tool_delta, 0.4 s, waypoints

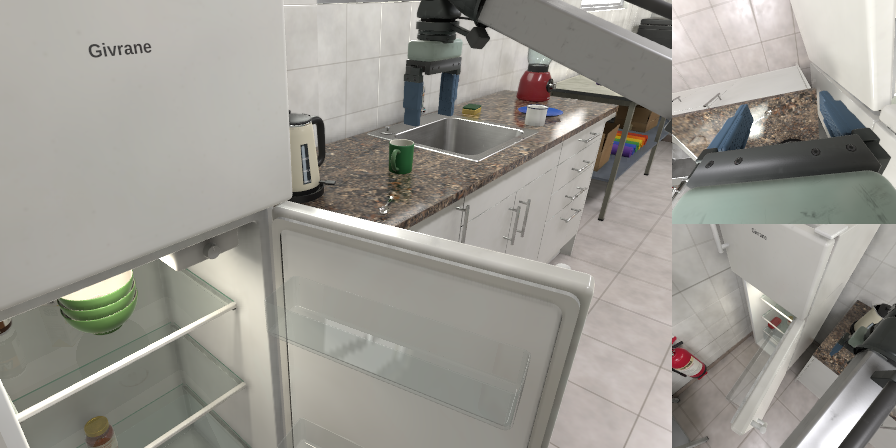R 167 195 836, 0 100 0, -70 0 -71, 94. Camera 1316, 0 45 90, 100 0 0

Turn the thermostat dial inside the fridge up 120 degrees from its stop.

R503508501499497499460
